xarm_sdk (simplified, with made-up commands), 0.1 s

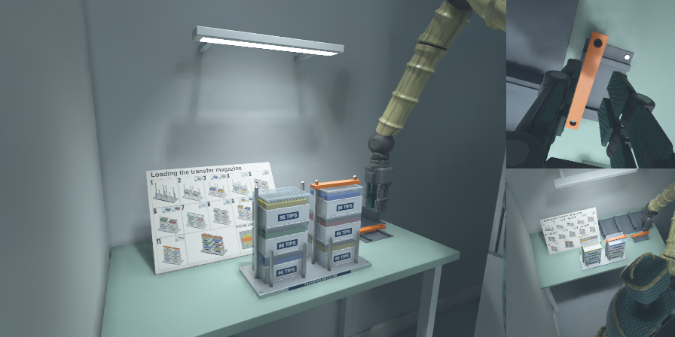R 523 -641 102, -1 -1 -100, -91 41 0, 29. Base. Camera 216 389 423, 65 -74 -18, -75 -66 0
arm.set_servo_cartesian([522.6, -640.7, 101.6, 179.8, -0.6, -114.4])
arm.set_gripper_position(223)
base.move(0.0, 0.0, 0.0)

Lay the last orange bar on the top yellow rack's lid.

arm.set_servo_cartesian([522.7, -640.6, 84.2, 180.3, -0.8, -114.4])
